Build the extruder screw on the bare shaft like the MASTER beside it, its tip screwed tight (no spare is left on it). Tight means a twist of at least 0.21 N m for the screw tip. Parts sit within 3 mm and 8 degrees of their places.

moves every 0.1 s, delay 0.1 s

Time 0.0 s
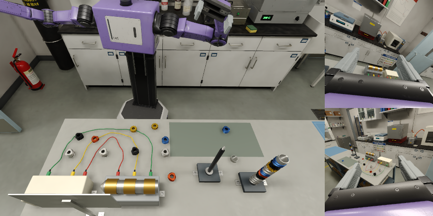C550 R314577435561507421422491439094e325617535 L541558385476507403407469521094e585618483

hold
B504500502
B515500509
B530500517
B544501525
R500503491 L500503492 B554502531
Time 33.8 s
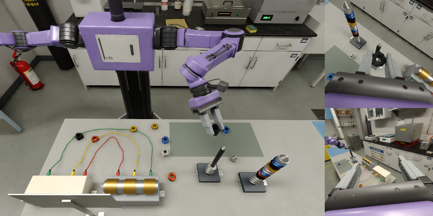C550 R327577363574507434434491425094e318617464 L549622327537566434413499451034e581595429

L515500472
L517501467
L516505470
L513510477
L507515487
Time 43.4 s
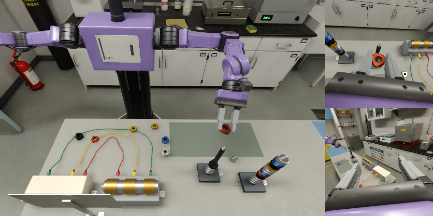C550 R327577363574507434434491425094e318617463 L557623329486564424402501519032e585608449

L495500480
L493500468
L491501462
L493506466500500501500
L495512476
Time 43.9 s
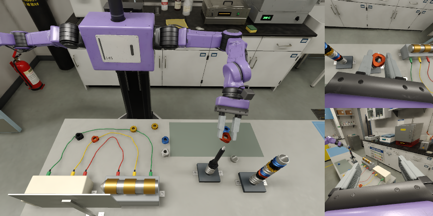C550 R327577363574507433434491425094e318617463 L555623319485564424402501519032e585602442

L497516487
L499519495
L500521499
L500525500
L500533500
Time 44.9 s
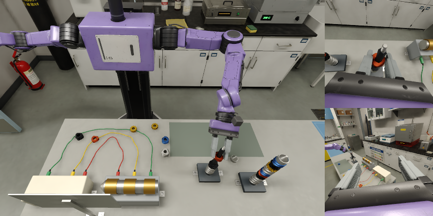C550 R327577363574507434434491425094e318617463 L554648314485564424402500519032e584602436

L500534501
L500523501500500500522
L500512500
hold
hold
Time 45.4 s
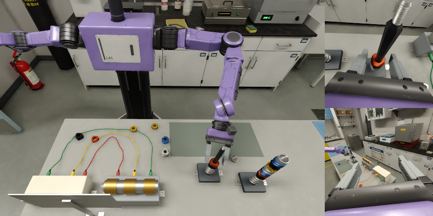C550 R327577363574507434434491425094e318617463 L554660314485564424402500519054e583603434

hold
hold
L502498510
L504496521
L508496532501496500500
L510499537502491500500
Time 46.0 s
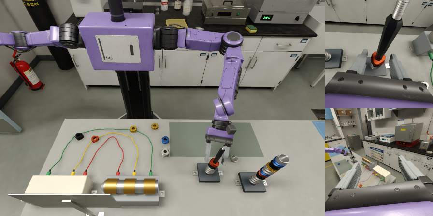C550 R327577363574507434434491425094e318617463 L555659316485564424402500519054e584604437

L511506532503485500500
L510512524503481500500
L510516517503478500500
L511518516502477501500
L514518519501476501500
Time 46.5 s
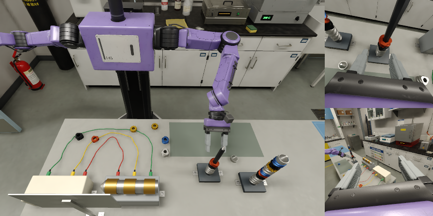C550 R327577363574507434434491425094e318617463 L559662328499566425400499500054e585608447

L516518522500476501500
L518517526500475501500e502501507
L520516529499476502500e501501511
L522514533499476502500
L525513537499476502500
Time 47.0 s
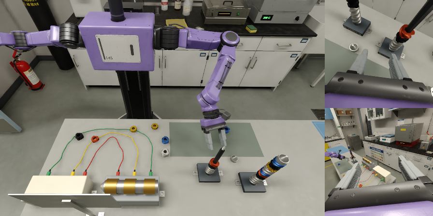C550 R327577363574507434434491425094e318617464 L565669337523567429405498467054e585609450

L527511539500476501500
L527510542501476500500
L527507543501476499500
L527505545501476499500
L527504546501476498500
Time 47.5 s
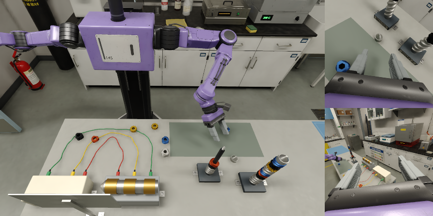C550 R327577363574507434434491425094e318617464 L575674353543567440421496438054e585611459

L526502546501476497500
L523501542501479497500
L519501535501482497500
L513501523501488498500
L507500512
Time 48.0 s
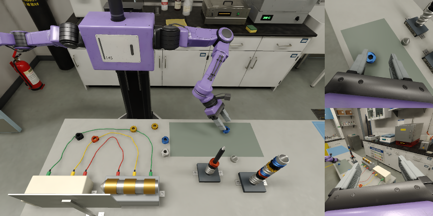C550 R327577363574507434434491425094e318617464 L584674371561566457443499418054e584613467

hold
hold
hold
L503507499
L506514497
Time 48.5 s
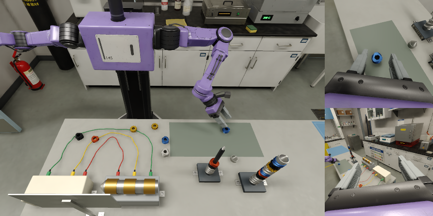C550 R327577363574507434434491425094e318617464 L586674374564566461448500414054e583613468

L509521495
L509524494
L509524495
L507522496
L505520497
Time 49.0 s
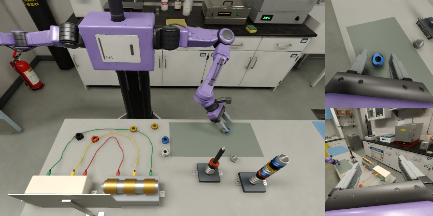C550 R327577363574507434434491425094e318617464 L589683372565566461448500414054e584613464

L504517498
L503512499
hold
hold
L500500500500500500460
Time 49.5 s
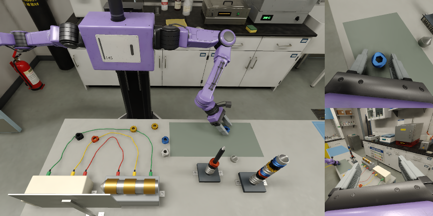C550 R327577363574507434434491425094e318617464 L591688371565566461448500414054e585612461

L500500500500500500460
L500500500500500500460
L500500500500500500490
L500500500500500500490
L500500500500500500490
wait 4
L500490500
L499479499500501500500
L496463495500503500500
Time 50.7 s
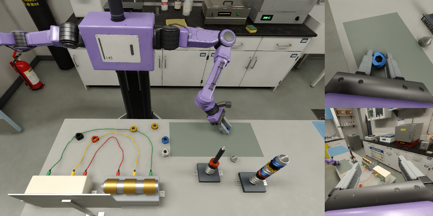C550 R327577363574507434434491425094e318617464 L591688371565566461448500414033e585612461

L491453490500506500500
L482448480500512500500
L475448471500517500500
L469449464500521500500
L467449461500523500500
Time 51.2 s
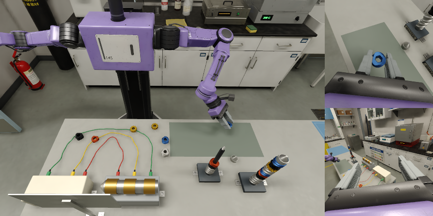C550 R327577363574507434434491425094e318617464 L586671366560566454439500421033e584613466

L465449461500524500500
L465449462500524500500
L465449462499524500500
L465449462499524500500
L464449462499524500500
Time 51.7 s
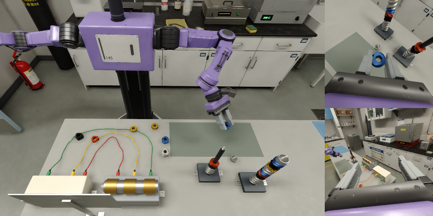C550 R327577363574507434434491425094e318617464 L573651350542567438417500444033e585612461

L464449463499524500500
L464450463499524500500
L466452465499523500500
L471459471499519500500
L478468478499514500500
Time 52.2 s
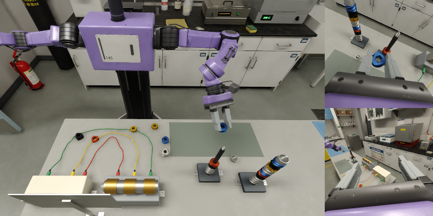C550 R327577363574507433434491425094e318617464 L559631335520566428404500474033e585606449

L487480486499509500500
hold
hold
L499499500
hold
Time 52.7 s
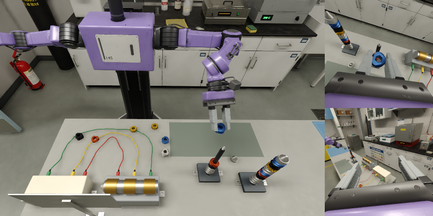C550 R327577363574507434434491425094e318617464 L553622329510565425401500487033e585603444

hold
L501500491
L503500480
L504500468
L504501463
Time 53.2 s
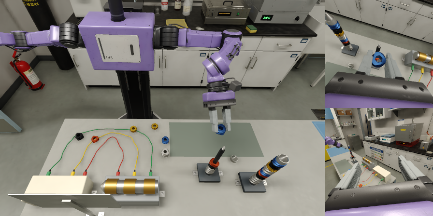C550 R327577363574507434434491425094e318617464 L553622327510565425401500487033e585602442

L503505466
L502510474
L502515485
L501518493500500500500
L501519498
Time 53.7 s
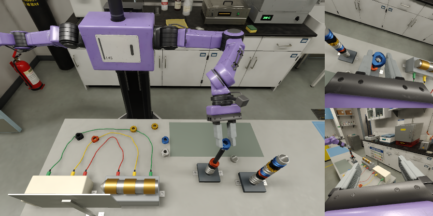C550 R327577363574507433434491425094e318617464 L555625315510566425401500487033e582598433

L500521500
L500529501
L500538501e501510500
L500547501e501511500
L500552501e500511497
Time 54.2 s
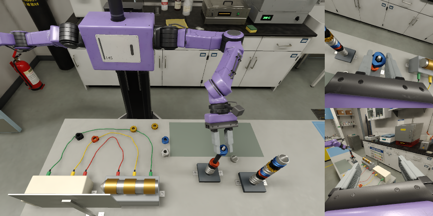C550 R327577363574507434434491425094e318617464 L555635314510566425401500487033e582599432

L500548500
L500542501
L500531501
L500521501500500500521
L500511500
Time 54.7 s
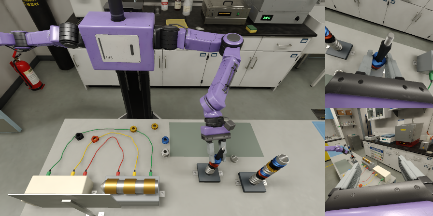C550 R327577363574507434434491425094e318616464 L555654314510566425401500487033e582603431

hold
hold
hold
hold
hold
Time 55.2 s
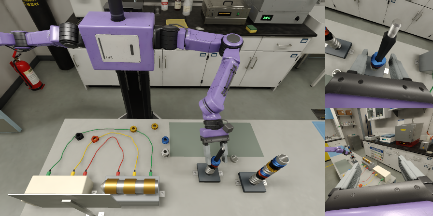C550 R327577363574507434434491425094e318616464 L555656314510566425401500487054e582603431

hold
L499498510
L496496521
L489497534500499500500
L479500541
L465508539500498500500
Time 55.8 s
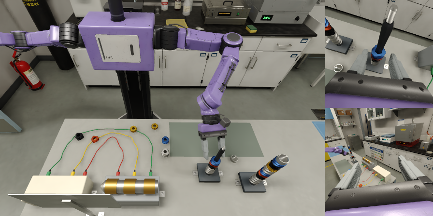C550 R327577363574507434434491425094e318616464 L553656321510566425401500486054e583604435

L453516532500497500500
L444523525500496500500
L441526522500496500500
L440527521500496500500
L440527522500496500500
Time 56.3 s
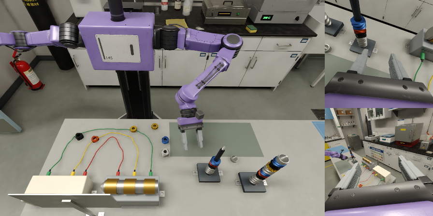C550 R327577363574507434434491425094e318616464 L534663332514566426402500482054e583604433

L440526522500496500500e476503448
L443525521500497500500e472505448
L452521517500497500500e472505455
Re500501498 L463516513e476505466
L477510509
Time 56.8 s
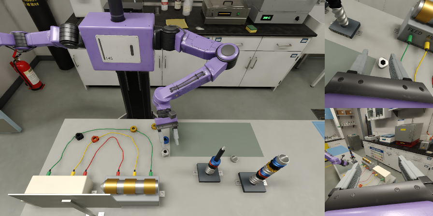C550 R327577363574507433434491425094e318617463 L511673340518565426403501477054e574605413

hold
hold
hold
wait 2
L501507497
L502514493
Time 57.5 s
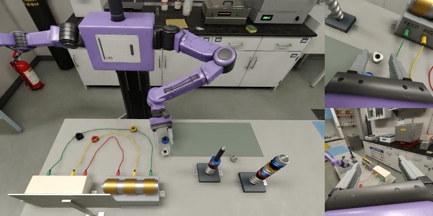C550 R327577363574507434434491425094e318617463 L507675342518566427403500476054e570606408

L502521491
L502524490
L502524491
L502522493
L501520494500500501500
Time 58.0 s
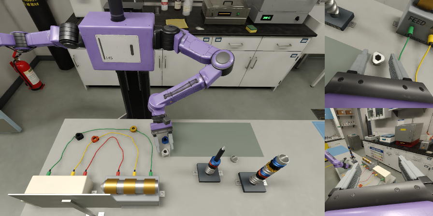C550 R327577363574507434434491425094e318617463 L508682338518566427403501476054e568609405

L502517496
L501512497
hold
hold
L500500500500500500460
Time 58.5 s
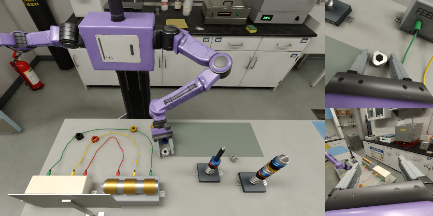C550 R327577363574507434434491425094e318617463 L508688336518566427403500476054e567612404

L500500500500500500460
L500500500500500500460
L500500500500500500490
L500500500500500500490
L500500500500500500490
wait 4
L500490500
L501479500
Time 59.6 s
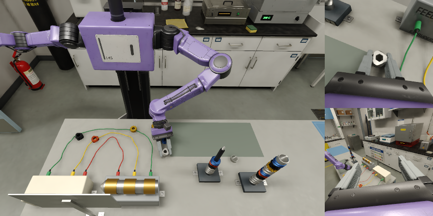C550 R327577363574507434434491425094e318617463 L508688337518566427403500476033e567612404

L505463499500501500500
L511453498500502500500
L522448496500504500500
L532448495500506500500
L540449493500508500500
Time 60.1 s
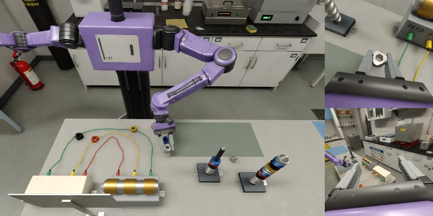C550 R327577363574507434434491425094e318617463 L511675336516566427402500478033e572606410

L543449493500509500500
L544448492499509500500
L544448493499509500500
L544449493499509500500
L544449493500509500500
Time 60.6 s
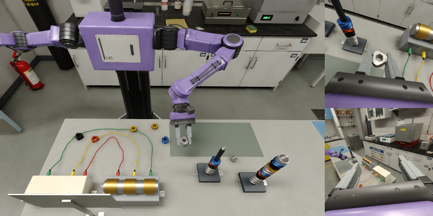C550 R327577363574507434434491425094e318617463 L528655333508566425401500490033e583603432

L544450492500509500500
L544449492500509500500
L544450492499509500500
L542452493499509500500
L535459494499507500500
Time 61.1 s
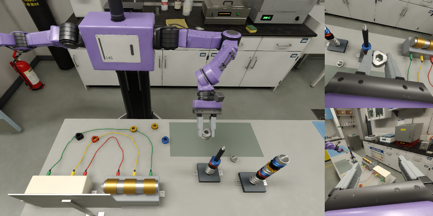C550 R327577363574507434434491425094e318617463 L545635331498566425400500502033e585605446

L527468495500506500500
L516481497
hold
hold
hold
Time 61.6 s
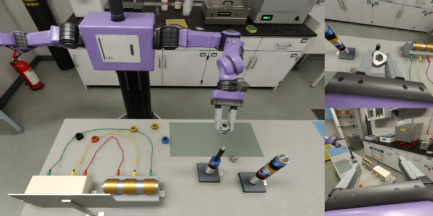C550 R327577363574507434434491425094e318617463 L556623329492566426401499510033e585605448

hold
L499499490
L498499479499500500500
L496500466
L495501460
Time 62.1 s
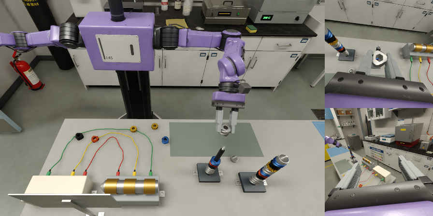C550 R327577363574507434434491425094e318617463 L556622325492566425401500510033e585604446

L495506466
L497511476
L498516488
L500519495
L500522499
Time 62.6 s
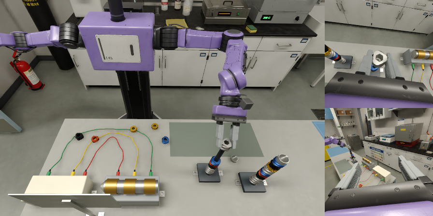C550 R327577363574507434434491425094e318617463 L555626314492566425401500510033e583599435

L500526500
L500535500
L500544500
L500547501
L500545501
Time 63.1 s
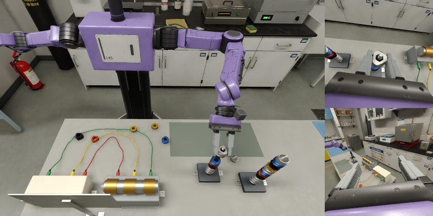C550 R327577363574507434434491425094e318617463 L555640314492566425400500510033e583601435

L500534501
L500523500500500500521
L500513501
hold
hold
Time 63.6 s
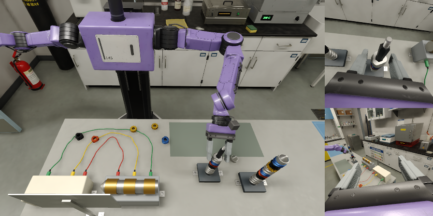C550 R327577363574507434434491425094e318617463 L555651314492566425400500510054e583603435

hold
L500500500
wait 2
L501497509
L501496521500501500500
L497495536500503500500
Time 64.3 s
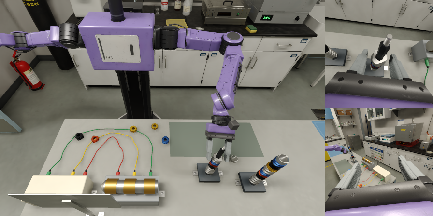C550 R327577363574507434434491425094e318617463 L555651315492566425400500510054e583603435

L488497546500507500500
L473503548500513499500
L458510546500518499500
L446516541501521499500
L441518538501523499500
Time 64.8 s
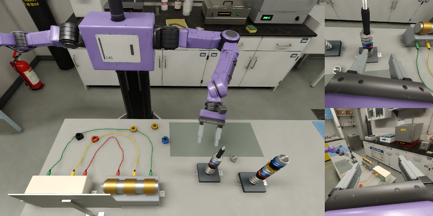C550 R327577363574507434434491425094e318617463 L546652332483566427403501524054e585608450

L438519536502524500500
L437518535502525500500
L436517533501525500500
L436518532501524500500
L436518532501524500500
